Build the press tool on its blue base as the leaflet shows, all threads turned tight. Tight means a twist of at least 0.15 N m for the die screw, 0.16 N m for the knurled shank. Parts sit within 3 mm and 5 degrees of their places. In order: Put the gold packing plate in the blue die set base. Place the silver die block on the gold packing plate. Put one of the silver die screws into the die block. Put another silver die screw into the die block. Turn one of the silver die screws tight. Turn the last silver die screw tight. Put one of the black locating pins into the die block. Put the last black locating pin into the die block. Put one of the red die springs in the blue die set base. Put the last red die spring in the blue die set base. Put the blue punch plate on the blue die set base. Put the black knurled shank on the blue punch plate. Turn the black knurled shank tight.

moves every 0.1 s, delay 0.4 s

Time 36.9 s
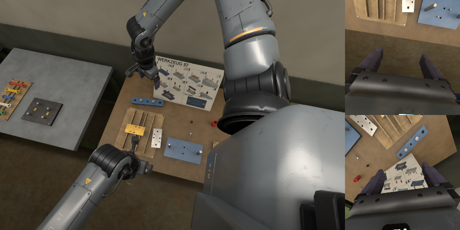C569 R471666357497600500424498565094e525543367 L465674254501600503597500475094e435573193 E423569

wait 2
R500502501500501501500
R501504502500501503500e506502502
R502506503499502506500e512503503
R501508504499504508500e517505505
R501510504499505510500e518507505
R501511503499506512500e523510506
R501512500499507513500e527514507
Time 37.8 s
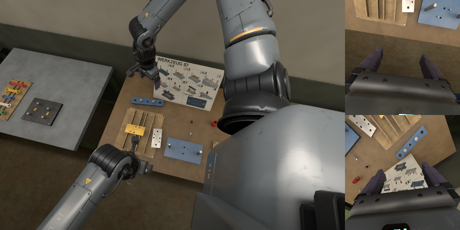C569 R471667357494600500425495566094e526544367 L465674254501600503597500475094e435573193 E423569

R501513497498509514500e527516506
R500513494498511516500e528519505
R499513490497513517500e527524504
R499512486497514516500e526528503
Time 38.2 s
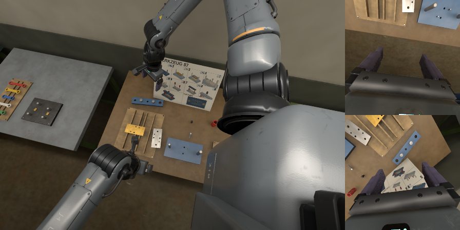C569 R472671359477597499432485572094e535547370 L465674254501600503597500475094e435573192 E423569

R499510483496516516500e526530502
R498508480495517515500e522531501
R499507477495518514500e517534500
R500506475494519512500
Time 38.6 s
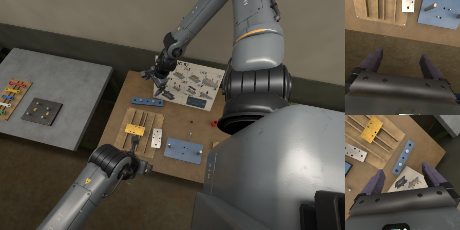C569 R472677355455589502451474583094e547555372 L465673254501600503597500475094e435573192 E423569

R502505473493519510500
R504505473492519508500e508536495
R505504472492518505500e500534495
R505502471492517504500e497532495
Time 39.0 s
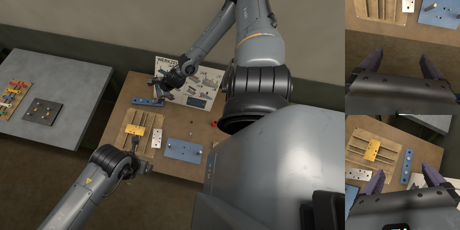C569 R471681346438578510482473595094e557570372 L465674254501600503597500475094e435574193 E423569

R509504471492515502500e497530494
R510505474492513500500e496526494
R509504477493511499500e494523494
R508503481494509499500e494518495
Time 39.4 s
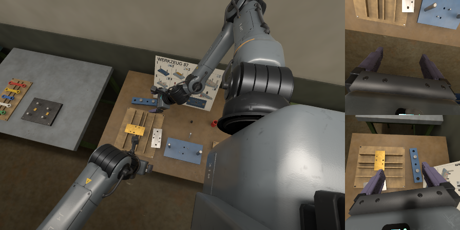C569 R473682334434573519512485598094e560585371 L465674254501600503597500475094e435573193 E423569

R507502484495507498500e494513496
R506502487496505498500e495510497
R504501492498503499500e497507498
R502501496
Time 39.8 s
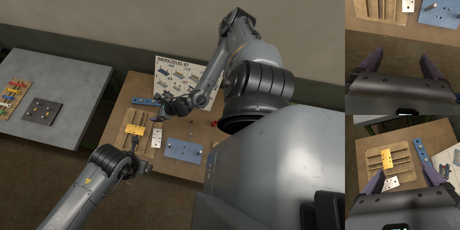C569 R477684322438575523530496595094e558596368 L465673254501600503597500475094e435573193 E423569

hold
hold
R500499501
hold
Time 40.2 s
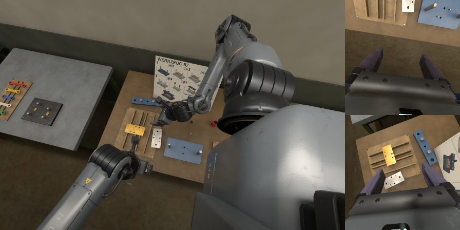C569 R479685318442578523537500593094e556601367 L465674254501600503597500475094e435574193 E423569

B500500499
B500499494
B499499488
B498498481
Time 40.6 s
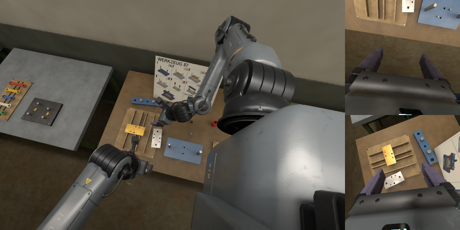C569 R479685318442578523537500593094e556602366 L465674254501600503597500475094e435574193 E423569

B498498474
B498497468
B498496462
B497496456
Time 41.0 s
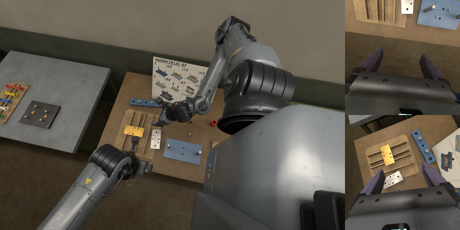C568 R480678323442578524538500593094e556595371 L465667260501600503597500474094e435567197 E423569

B496496450
B496495444
B496494440
B496494436
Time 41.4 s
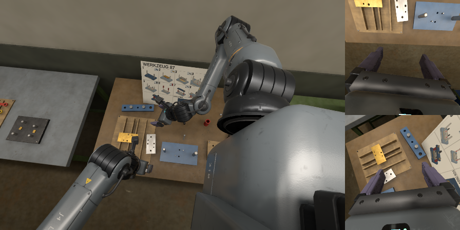C569 R481682318442578525539500592094e556599365 L465671255501600503596500473094e434571192 E423569

B495494432
B495494428
B495494424
B494493422
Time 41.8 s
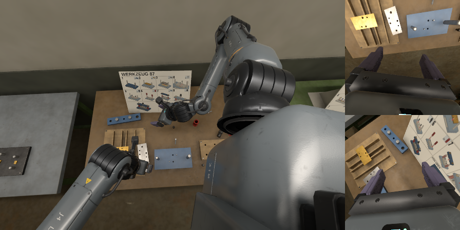C569 R478680319442578525540500592094e552597365 L461669256501600503596500472094e430569192 E423569

B494493420
B494493419
B494493418
B494492418
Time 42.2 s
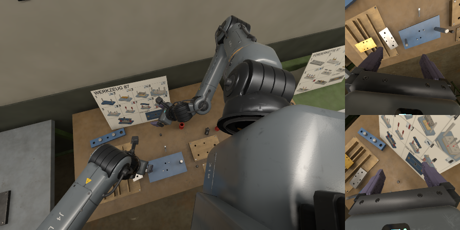C569 R482682321442578524538500592094e554599368 L466671257501600503596500473094e436571193 E423569

B495492418
B495493419
B494493420
B494493422
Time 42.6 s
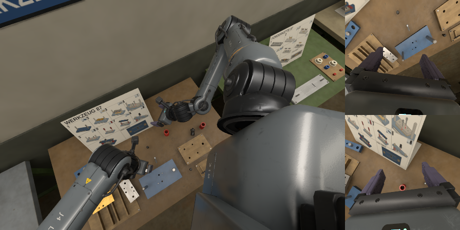C569 R482676319442578525539500592094e555593366 L466665256501600503596500472094e435565192 E423569

B495493424
B495494427
B495494430
B495494435
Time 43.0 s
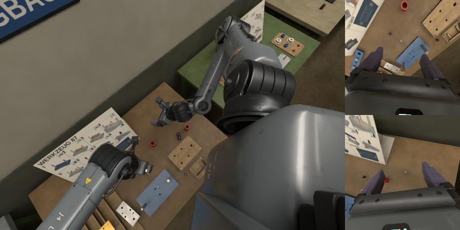C568 R484680324443578526541500591094e558597370 L467669261501600503596500471094e435569197 E423569

B496494439
B496495444
B496496449
B497496455
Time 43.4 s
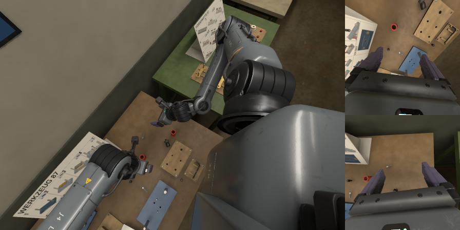C569 R481681318442578524537500593094e554598367 L466670255501600503597500474094e437570191 E423569

B498496460
B498497466
B498498473
B498498480
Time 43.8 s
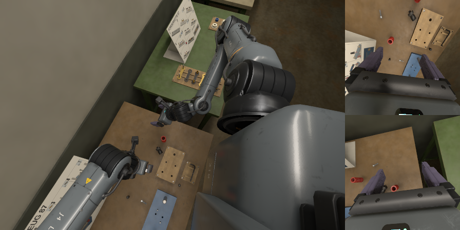C569 R480683320442578524537500593094e554600368 L465672256501600503597500474094e435572193 E423569

B499498486
B500499492
hold
hold
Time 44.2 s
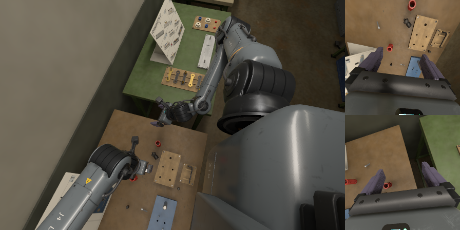C569 R479681320442578525539500592094e555598367 L463670257501600503596500473094e432569196 E423569

hold
hold
E507500
E526500
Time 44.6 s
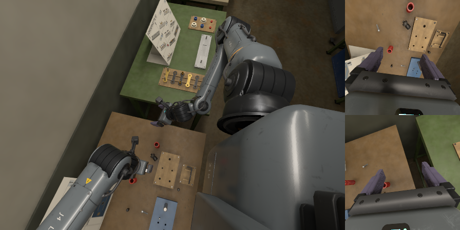C569 R478681320442578524538500592094e555598367 L463670257501600503596500473094e432569196 E423569

E555500
E588500
E617499
E638499
E649499
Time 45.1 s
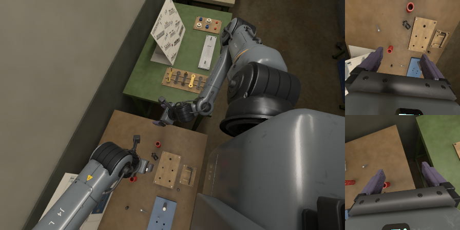C569 R481681321443578526541500591094e560598365 L463670258501600503595500470094e431569198 E427569

E651499
E642500
E624500
E596500
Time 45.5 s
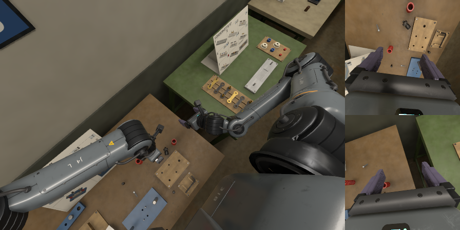C569 R516679322459578548576500565094e606596329 L473668273502600502574500433094e418568232 E456569

E562500
hold
hold
hold
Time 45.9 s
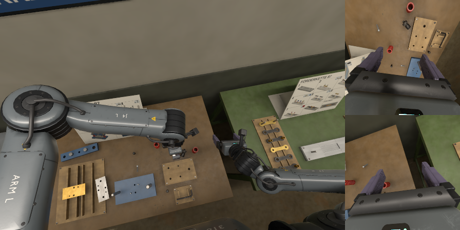C569 R566683289496578563600500507094e643601240 L503672274503600500519500402094e434572275 E491569

hold
hold
hold
hold
